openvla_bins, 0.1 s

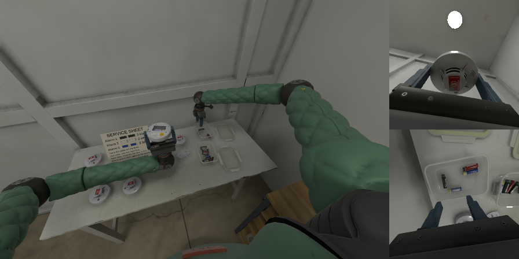R 35 -54 999, 0 73 68, 39 63 -68, 58. L -148 11 550, 1 -74 -68, 96 -19 22, 99. Base. Head -17 42. Camera 758, 0 -74 -68

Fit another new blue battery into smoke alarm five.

128 138 136 128 129 129 134 128 128 128 128 128 128 207 128 128 128 128 128
